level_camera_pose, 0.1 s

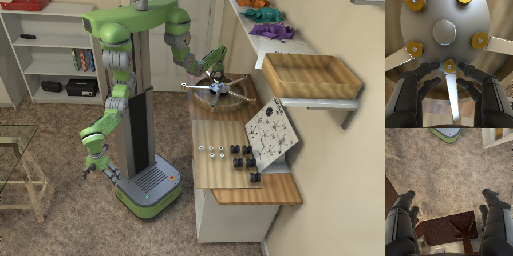R -342 1003 785, 0 100 0, 98 0 -20, 126, tips 18 -74 147, 18 74 147, -18 74 147, -18 -74 147. L 270 1104 1870, 0 100 0, -98 0 -21, 34, tips 18 25 146, 18 -25 147, -18 -24 146, -18 24 146. Base. Camera 1978, 5 65 76, 100 -7 0
R414751446500600500598500480126t500500500i500500500m500500500r500500500 L567776717500600500402500479034t500500500i500500500m500500500r500500500 B500500500

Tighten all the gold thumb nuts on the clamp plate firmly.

L567776718500600500405500468035i500499500
